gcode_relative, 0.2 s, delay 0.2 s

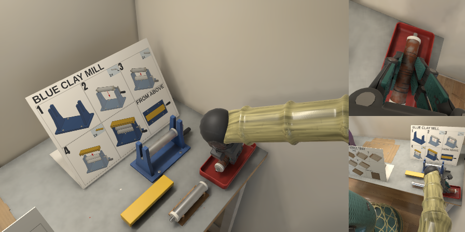R 773 -147 47, 38 -30 -88, -62 -78 0, 27. Base. Camera 244 31 710, 72 -1 -69, -2 -100 0

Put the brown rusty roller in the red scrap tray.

G91 G1 X-0.3 Y0.2 Z-4.6 A0.0 B0.0 C0.0 S0.0
